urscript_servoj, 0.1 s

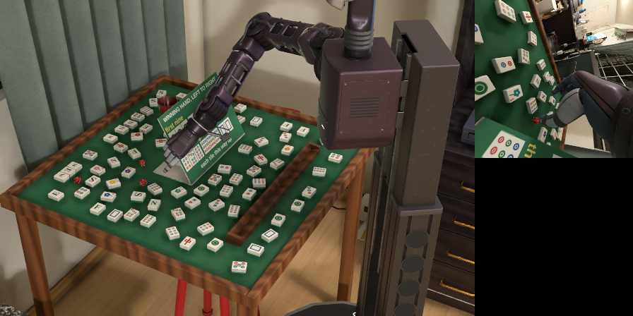R joints 66 66 -107 107 2 -23 37, 486 -247 102, 45 -25 -85, 56 83 5, 31, tips 13 9 104, 13 70 105, 5 36 62, -9 34 56, -18 33 50. Torso joints 711. Base. Camera 476 1558 1367, -8 -82 -57, -100 10 0
servoj([1.1501, 1.1455, -1.8756, 1.8615, 0.0418, -0.3944, 0.6408])
rq_move(156)
set_thumb([0.013, 0.009, 0.104])
set_index([0.013, 0.070, 0.105])
set_middle([0.005, 0.036, 0.062])
set_ring([-0.009, 0.034, 0.056])
set_little([-0.018, 0.033, 0.050])
set_torso([0.711])
set_base([0.000, 0.000, 0.0000])

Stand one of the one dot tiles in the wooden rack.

servoj([1.1032, 1.0028, -1.8036, 1.7671, 0.1159, -0.6422, 0.7526])
rq_move(155)
set_ring([-0.009, 0.034, 0.055])
set_base([0.000, 0.000, 0.0001])
